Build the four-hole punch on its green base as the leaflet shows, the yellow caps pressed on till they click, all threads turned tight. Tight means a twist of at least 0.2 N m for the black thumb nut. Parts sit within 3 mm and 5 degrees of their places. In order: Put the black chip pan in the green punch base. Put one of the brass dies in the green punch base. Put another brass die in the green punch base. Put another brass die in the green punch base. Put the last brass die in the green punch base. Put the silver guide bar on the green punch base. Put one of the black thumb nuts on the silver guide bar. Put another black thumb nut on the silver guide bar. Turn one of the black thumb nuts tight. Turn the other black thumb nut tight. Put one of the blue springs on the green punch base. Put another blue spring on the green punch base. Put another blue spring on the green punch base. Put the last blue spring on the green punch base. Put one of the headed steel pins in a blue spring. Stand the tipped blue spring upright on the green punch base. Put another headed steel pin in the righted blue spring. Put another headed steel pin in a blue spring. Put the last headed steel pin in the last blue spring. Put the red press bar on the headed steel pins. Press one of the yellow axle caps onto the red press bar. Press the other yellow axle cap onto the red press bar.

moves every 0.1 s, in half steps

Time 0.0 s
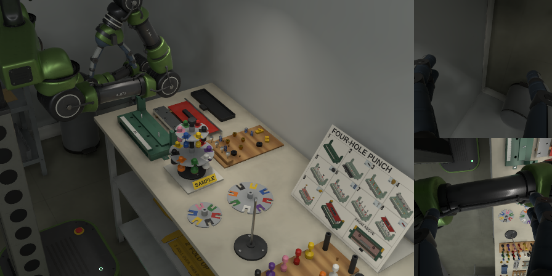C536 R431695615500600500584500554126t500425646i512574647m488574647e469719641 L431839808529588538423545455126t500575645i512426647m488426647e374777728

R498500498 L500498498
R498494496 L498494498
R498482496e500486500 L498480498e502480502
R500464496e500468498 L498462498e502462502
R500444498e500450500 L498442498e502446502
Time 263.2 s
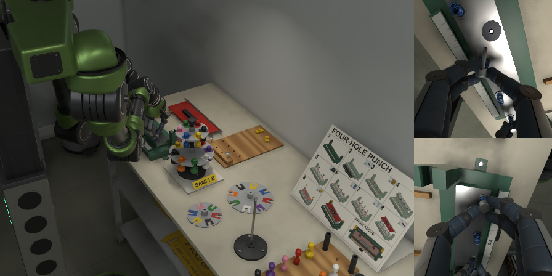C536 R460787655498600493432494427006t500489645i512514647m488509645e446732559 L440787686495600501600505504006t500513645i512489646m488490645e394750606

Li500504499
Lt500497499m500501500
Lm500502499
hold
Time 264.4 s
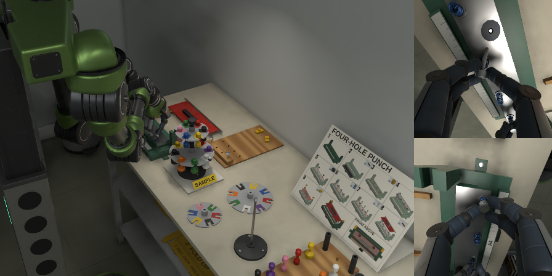C536 R461787655498600493432494427006t500489645i512514647m488509645e446732559 L440787686495600501600505504004t500512645i512490646m488491646e394750606

L500496496
L500484496
L498468496i500505499
L498454498
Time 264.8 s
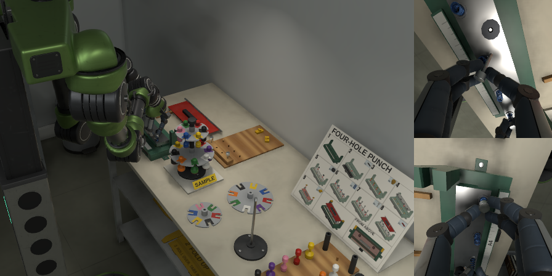C536 R461787655498600493432494427006t500489645i512514647m488509645e446732559 L440785686495600501600504504000t500509644i512492645m488493645e394750607

L498444498t500497499m500501500
L500448498t500497499
L500458498m500501500
L500474498t500497499i500503499m500502500
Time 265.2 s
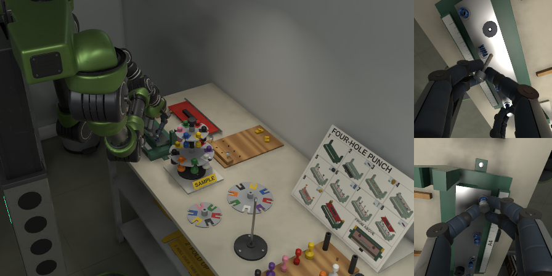C536 R461787655498600493432494427006t500489645i512514647m488509645e446732559 L440777686496600501600504504000t500509644i512492645m488493645e395749609

hold
Lm500501500
Lt500498499
Lt500499500
Lt500500501i500502499m500499500
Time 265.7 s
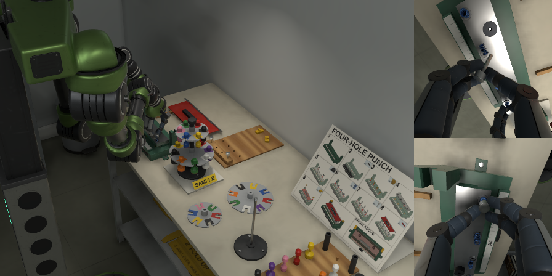C536 R461787655498600493432494427006t500489645i512514647m488509645e446732559 L440776686495600501600505504000t500508644i512492645m488494645e395749609

Li500502500m500498501
L502498498508502505500i500501500
L504498498519502510500
L508498497527502514500
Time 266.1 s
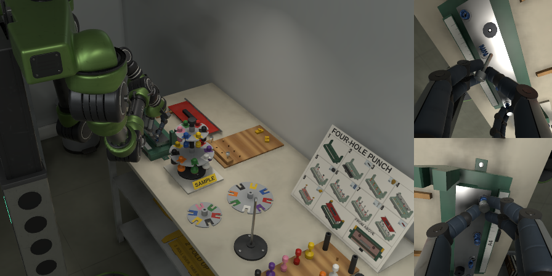C536 R461787655498600493432494427006t500489645i512514647m488509645e446732559 L440776686494600502600506504000t500509645i512492646m488493646e395749608

L508498497529502516500t500500499i500501500
L506500497523500512500
L502498498515500507500t500501500
hold
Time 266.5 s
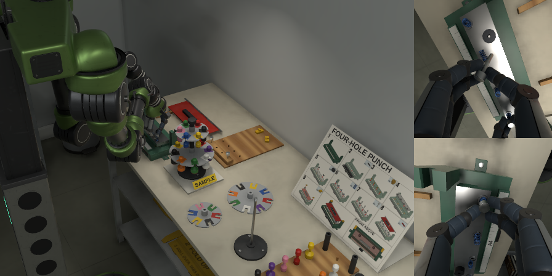C536 R461787655498600493432494427006t500489645i512514647m488509645e446732559 L441777687487598517599513505000t500510645i512492646m488493646e393750605

Rt500504499i500489496
hold
hold
L498500500504500498500
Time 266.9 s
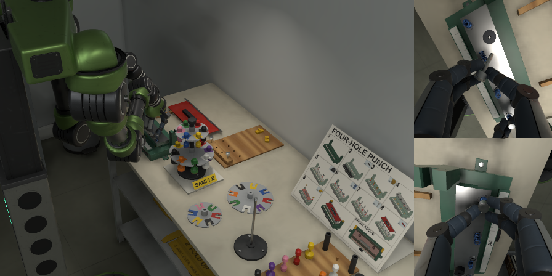C536 R461787655498600493432494427006t500488646i512514647m488509645e446732559 L441777687486597518599513505001t500510645i512493646m488493646e393750604

L496504500506500496500
L496506500
L498508500
L500510498
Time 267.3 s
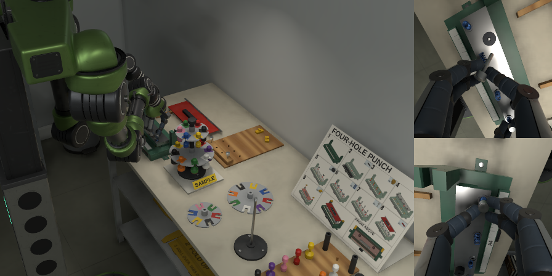C536 R461787655498600493432494427007t500488646i512514647m488509645e446732559 L441777687488597520599511505001t500510645i512493646m488493646e392750602

L500512498
L500518498
L500522498
L500526496
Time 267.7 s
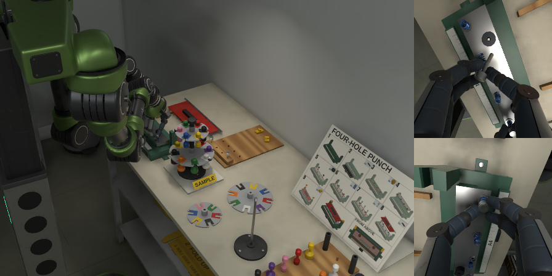C536 R461787655498600493432494427007t500488646i512514647m488509645e446732559 L441780687488597520599511505001t500510645i512493646m488493646e392750602

L500526496
L500522496
L500518498
L500518498
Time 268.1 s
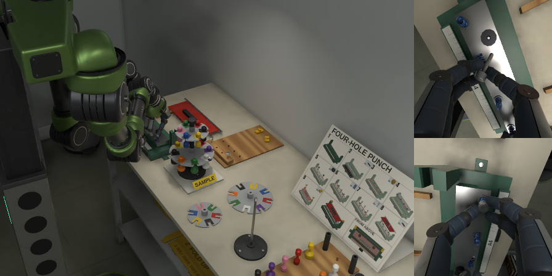C536 R461787655498600493432494427007t500488646i512514647m488509645e446732559 L441784687488597520599511505001t500510645i512493646m488493646e391750601

L498518498
L498516498
L498514496
hold
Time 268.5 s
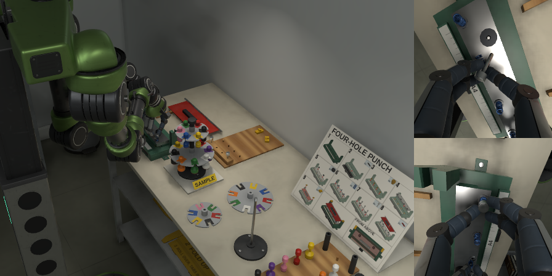C536 R461787655498600493432494427007t500488646i512514647m488509645e446732559 L441787687488597520599511505001t500510645i512493646m488493646e391750600

hold
L500500498
hold
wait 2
R498498496t500504498i500492497 Lt500498499
